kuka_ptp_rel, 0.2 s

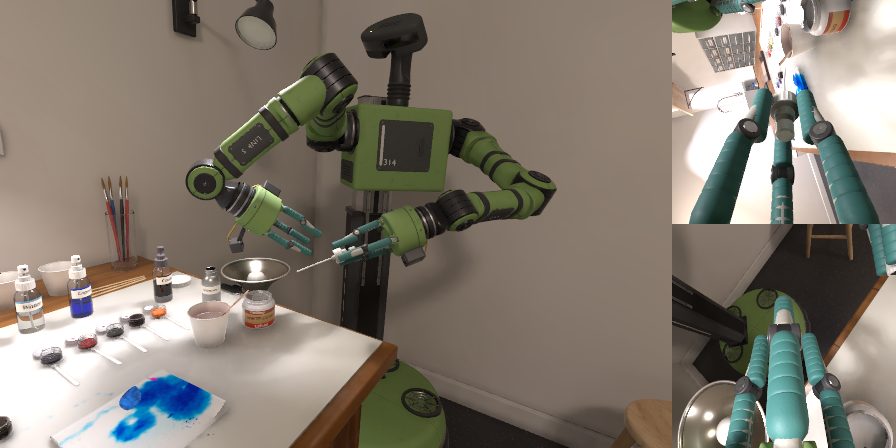R joints 108 6 128 100 66 106 -18, 350 -296 148, -8 83 -54, 97 20 15, 35. L joints 66 7 -84 80 109 -27 67, 450 -249 152, -3 -93 -35, -40 34 -85, 25. Torso joints 669. Camera 1050 -419 353, -94 24 -23, 24 97 5

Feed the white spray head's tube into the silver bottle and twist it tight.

R: PTP_REL {A1 -0.91, A2 7.46, A3 2.72, A4 5.55, A5 -0.70, A6 -0.40, A7 2.34}
L: PTP_REL {A1 13.76, A2 0.80, A3 -11.00, A4 7.95, A5 -8.00, A6 3.33, A7 24.36}
L: GRIP(0.0)
